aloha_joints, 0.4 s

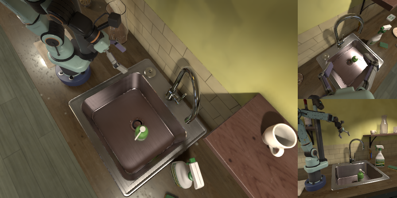R joints -118 -23 -39 119 -3 40 138, 67 329 401, -13 66 -74, 87 43 23, 82. Camera 344 462 847, -38 -4 -92, -34 94 10
[-2.063, -0.406, -0.683, 2.072, -0.054, 0.700, 2.404, 0.89]

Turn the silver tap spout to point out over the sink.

[-2.164, -0.105, -0.928, 1.877, -0.346, 0.695, 2.341, 0.89]
